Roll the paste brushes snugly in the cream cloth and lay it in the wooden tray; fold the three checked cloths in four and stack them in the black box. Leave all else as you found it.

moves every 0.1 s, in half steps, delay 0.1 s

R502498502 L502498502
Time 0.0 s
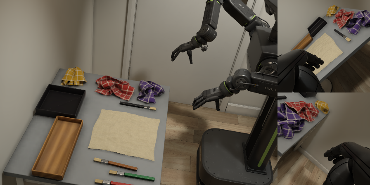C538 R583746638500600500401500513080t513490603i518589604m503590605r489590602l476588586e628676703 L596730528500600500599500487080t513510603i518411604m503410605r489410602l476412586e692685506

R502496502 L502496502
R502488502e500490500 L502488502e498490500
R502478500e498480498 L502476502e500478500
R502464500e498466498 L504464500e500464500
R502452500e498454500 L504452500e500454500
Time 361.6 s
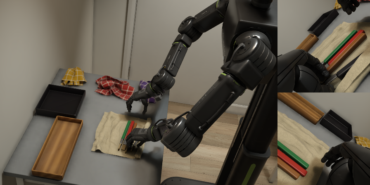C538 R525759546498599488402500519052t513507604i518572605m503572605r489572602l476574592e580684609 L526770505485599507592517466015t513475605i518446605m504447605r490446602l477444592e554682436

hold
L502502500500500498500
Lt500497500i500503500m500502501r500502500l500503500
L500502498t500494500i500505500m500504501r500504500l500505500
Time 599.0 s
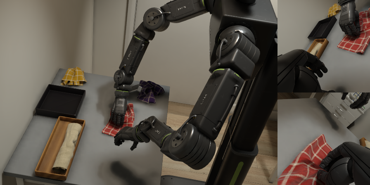C538 R509772539503600497489497401000t513539602i517550604m504550604r489548602l476548592e537665586 L516747482495600504579507439036t512485604i518436605m503436605r489436602l477434592e554661407

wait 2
R502496502
R502490502t502515493
R502482502
R502472502i500489496m500495498l500499500
R504466502r500499500
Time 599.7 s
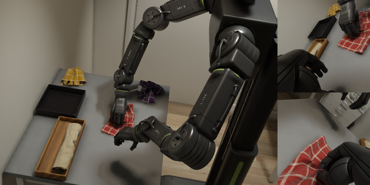C538 R509771539503600497489498401000t513539602i517550605m504550604r489547602l476548592e536664587 L516747482495600504579506439036t512485604i518436605m503436605r489436602l477434592e554661407

R504460500
R502456502500504500500i499488496r500499500
R500448502500510500500
R500440502498516500500
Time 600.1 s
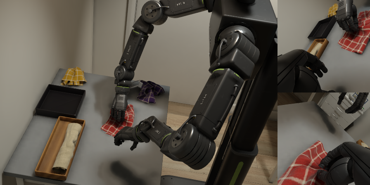C538 R509765539503600497489498401000t514539602i518550605m503549604r489546602l476547592e534659591 L516747482495600504579506439036t512485604i518436605m503436605r489436602l477434592e554661407

R500434502498518502500t502515492
R500430502498518502500
R498428504500518502500
R496432504500518500500
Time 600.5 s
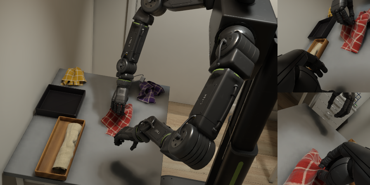C538 R509757540502600497481497402000t514539602i518550605m503549604r489545602l476547592e533651598 L516747482495600504579506439036t512485604i518436605m503436605r489436602l477434592e554661407

R495438506500518500500
R493446505500526500500
R491454505498536502500
R489460505498544502500
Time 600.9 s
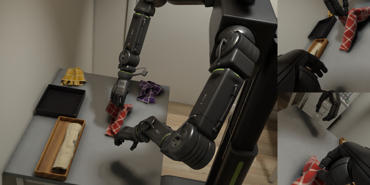C538 R508746540501600497470497405000t514539602i518550605m503548604r489545602l476547592e533643603 L516747482495600504579506439036t512485604i518436605m503436605r489436602l477434592e554661407

R485462507498546502500
R483464508500548502500
R479466510500548502500
R477470510500548502500e525520527
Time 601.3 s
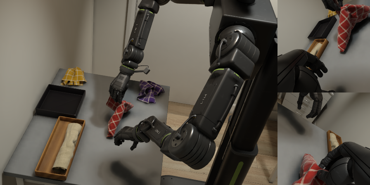C538 R505740541499600496448496415000t514539602i518550605m503548604r489545602l476547592e538644611 L516747483495600504579506439036t512485604i518436605m503436605r489436602l477434592e554661407

R475474510500548502500
R473478509500548504500
R473480511500548504500
R473484511500550504500
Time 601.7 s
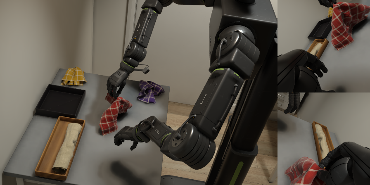C538 R501735542497600497427496431000t514539602i518550605m503548604r489545602l476547592e542648615 L516747483495600504579506439036t512485604i518436605m503436605r489436602l477434592e554661407

R475486512500550502500
R475490512500552502500e507526493
R473490511500552504500
R471492513500550504500
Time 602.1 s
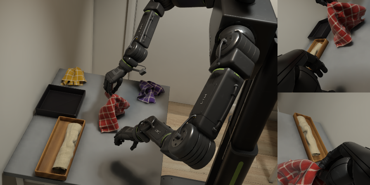C538 R497733544496600498412495454000t514539602i518550605m503548604r489545602l476547592e544652616 L516747483495600504579506439036t512485604i518436605m503436605r489436602l477434592e554661407

R471492513500550504500
R468492515500550504500
R468492515500552504500
R468494515500552504500e489518471
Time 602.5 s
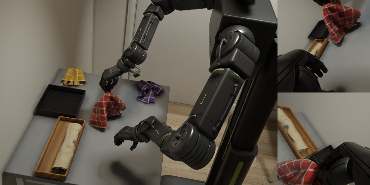C538 R492732546494600499403493476000t514540602i518550605m503548604r489545602l476547592e545656614 L516747482495600504579506439036t512485604i518436605m503436605r489436602l477434592e554661407

R468496515500548502500
R477498510500534502500
hold
R498498504
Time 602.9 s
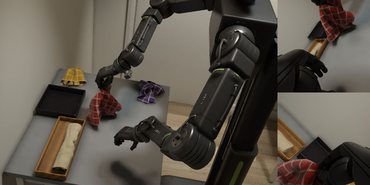C538 R486731548492600500400492505000t514540602i518550605m503548604r489545602l476547592e543659610 L516747482495600504579506439036t512485604i518436605m503436605r489436602l477434592e554661407

hold
hold
hold
hold
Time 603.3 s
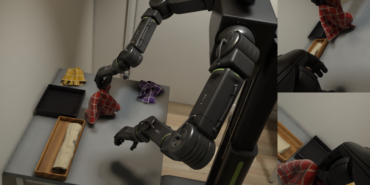C538 R486731548492600501401492509000t514540602i518550605m503548604r489545602l476547592e543659609 L516747482495600504579506439036t512485604i518436605m503436605r489436602l477434592e554661407

hold
hold
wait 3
R517490494500486500500
R533480487500472498500
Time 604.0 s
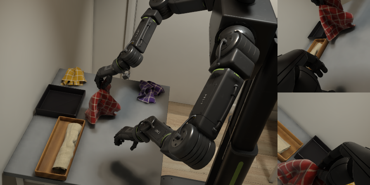C538 R486731548492600501401492509000t514540602i518550605m503548604r489545602l476547592e543659609 L516747482495600504579506439036t512485604i518436605m503436605r489436602l477434592e554661407

R546472482500460498500
R552470481500454498500
R554472481500452498500e507468533
R554474481500452498500e505466531
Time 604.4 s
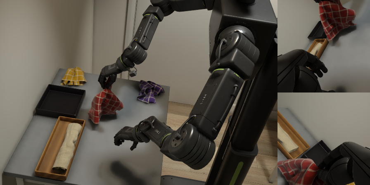C538 R491728546492600500401492491000t514540602i518550605m503548604r489545602l476547592e544657613 L516747482495600504579506439036t512485604i518436605m503436605r489436602l477434592e554661407

R554476481500452498500e503466526
R552480483500452498500
R552486483500452496500
R552490483500452496500
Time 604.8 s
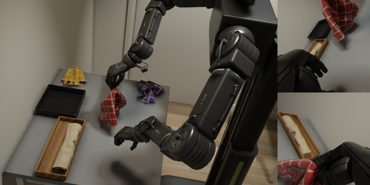C538 R499724543493600498406493465000t514540602i518550605m503548604r489545602l476547592e545651618 L516747482495600504579506439036t512485604i518436605m503436605r489436602l477434592e554661407

R556492483500454498500
R558496484500458498500
R560498484500460498500
R562500482500460498500e496480504
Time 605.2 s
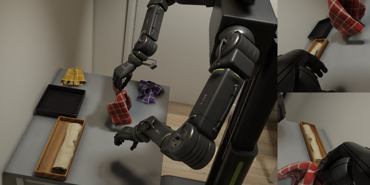C538 R507723540495600498418495443000t514540602i518550605m503548604r489545602l476547592e546648621 L516747482495600504579506439036t512485604i518436605m503436605r489436602l477434592e554661407

R564500482500460498500
R564500482500460498500
R562500482500460498500
R560500484500458500500
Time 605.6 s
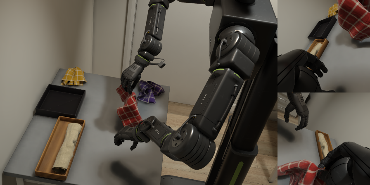C538 R517723537497600497432495427000t514540601i518550605m503548604r489545602l476547592e546645621 L516747483495600504579506439036t512485604i518436605m503436605r489436602l477434592e554661407

R554500485500458500500
R547502489500460500500
R537502492502460498500
R527504495502462498500
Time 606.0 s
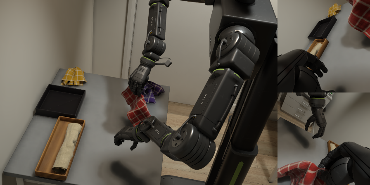C538 R526724535497600497450496413000t514540601i518550605m503548604r489545602l476547592e544643621 L516747483495600504579506439036t512485604i518436605m503436605r489436602l477434592e554661407

R514508497502470500500
R506514499
R498524500502490502500
R494534501502494504500
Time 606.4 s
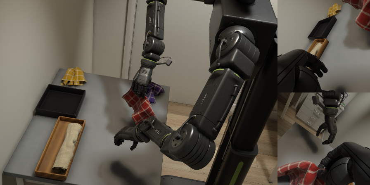C538 R528725534498600497466497406000t513540601i518550605m503548604r489545602l476547592e541639618 L516747482495600504579506439036t512485604i518436605m503436605r489436602l477434592e554661407

R492542503
R490546503502496504500
R483548504502496504500
R478550504501498506500
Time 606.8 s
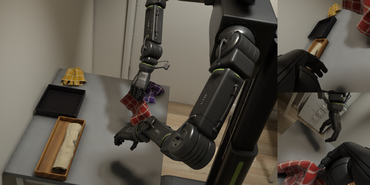C538 R527731534496600498469497405000t513540601i518550605m503548604r489545602l476547592e540642616 L516747483495600504579506439036t512485604i518436605m503436605r489436602l477434592e554661407

R469552505501500506500
R463554506501500508500
R455556508
R451556507501500506500
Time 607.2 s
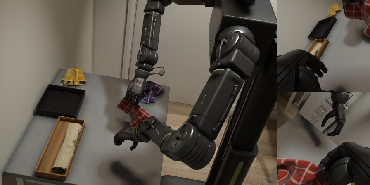C538 R523738535494600499470497405000t513540601i518550605m503548604r489545602l476547592e540648613 L516747482495600504579506439036t512485604i518436605m503436605r489436602l477434592e554661407

R449554507501500506500
R449552507501500508500
R451550507501502508500
R453548507503502506500
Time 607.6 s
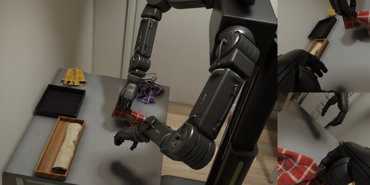C538 R514748536491600499470497405000t513540601i518550605m503548604r489545602l476547592e539653609 L516747482495600504579506439036t512485604i518436605m503436605r489436602l477434592e554661407

R455546508503504506500
R457544508
R457542508501504506500
R457542508501504506500
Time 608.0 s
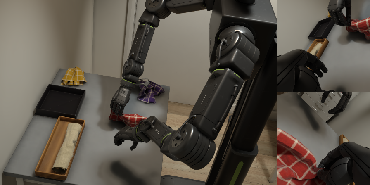C538 R506756537488599501469497405000t513540601i518550605m503548604r489545602l476547592e539658603 L516747482495600504579506439036t512485604i518436605m503436605r489436602l477434592e554661407

R455540508501502506500
R455538508501502506500
R455536508501502506500
R459534506501504506500
